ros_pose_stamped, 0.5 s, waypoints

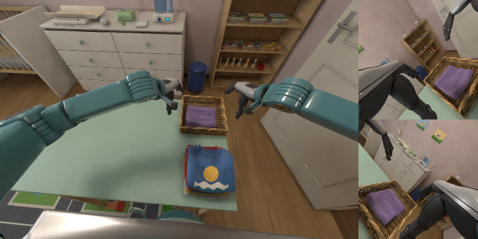R 541 -171 981, 20 14 -97, 94 27 23, 96, tips 15 -12 123, 21 106 124, 4 106 125. L 541 60 980, 19 -13 -97, -94 27 -22, 96, tips 15 12 123, 21 -106 124, 4 -106 125. Base. Camera 136 7 1374, 61 5 -79, 9 -100 0
right_pose: {position: {x: 0.5412, y: -0.1713, z: 0.9807}, orientation: {x: 0.593, y: 0.796, z: 0.113, w: 0.038}}
right_gripper: {position: 0.0960}
right_thumb: {thumb_x: 0.0152, thumb_y: -0.0121, thumb_z: 0.1228}
right_index: {index_x: 0.0212, index_y: 0.1057, index_z: 0.1242}
right_middle: {middle_x: 0.0040, middle_y: 0.1059, middle_z: 0.1253}
left_pose: {position: {x: 0.5406, y: 0.0596, z: 0.9799}, orientation: {x: -0.593, y: 0.796, z: -0.113, w: 0.039}}
left_gripper: {position: 0.0960}
left_thumb: {thumb_x: 0.0151, thumb_y: 0.0125, thumb_z: 0.1228}
left_index: {index_x: 0.0209, index_y: -0.1056, index_z: 0.1242}
left_middle: {middle_x: 0.0040, middle_y: -0.1061, middle_z: 0.1251}
base: {forward: 0.0000, left: 0.0000, turn_left: 0.000}

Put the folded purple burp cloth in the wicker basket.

right_pose: {position: {x: 0.5031, y: -0.2056, z: 1.0154}, orientation: {x: 0.599, y: 0.791, z: 0.108, w: 0.060}}
right_thumb: {thumb_x: 0.0153, thumb_y: -0.0119, thumb_z: 0.1235}
right_index: {index_x: 0.0211, index_y: 0.1055, index_z: 0.1246}
right_middle: {middle_x: 0.0041, middle_y: 0.1061, middle_z: 0.1253}
left_pose: {position: {x: 0.5029, y: 0.1119, z: 1.0159}, orientation: {x: -0.598, y: 0.792, z: -0.109, w: 0.060}}
left_thumb: {thumb_x: 0.0152, thumb_y: 0.0124, thumb_z: 0.1225}
left_index: {index_x: 0.0208, index_y: -0.1048, index_z: 0.1243}
left_middle: {middle_x: 0.0040, middle_y: -0.1064, middle_z: 0.1251}
base: {forward: 0.0000, left: 0.0001, turn_left: 0.000}
